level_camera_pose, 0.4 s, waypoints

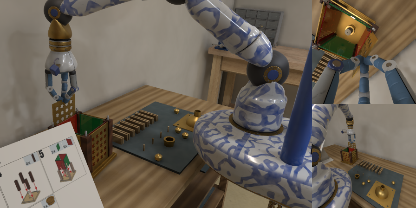R -261 330 785, -2 100 0, -92 -2 39, 0, tips 0 -9 146, 5 3 145, -5 4 146. Base. Camera 542, 2 39 92, 100 -6 0
R435583446498600500408498539000t500500500i500500500m500500500 B500500500

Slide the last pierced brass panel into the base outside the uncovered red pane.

R435595446499600500408499539024t500521486i474485479m524485479
